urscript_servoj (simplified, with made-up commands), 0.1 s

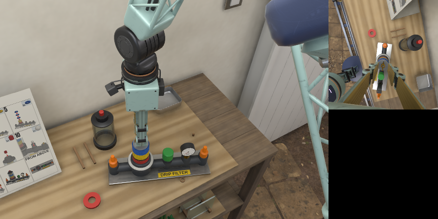R joints -16 28 130 0 23 -51, 571 154 1047, 0 0 -100, 92 -39 0, 36. Torso joints 220. Base. Camera 42 434 1805, 56 -38 -73, -51 -86 5
servoj([-0.2788, 0.4842, 2.2661, -0.0070, 0.3929, -0.8894])
rq_move(202)
set_torso([0.220])
set_base([0.000, 0.000, 0.0000])

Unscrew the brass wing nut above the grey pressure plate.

servoj([-0.2792, 0.5033, 2.2745, -0.0079, 0.3639, -0.8992])
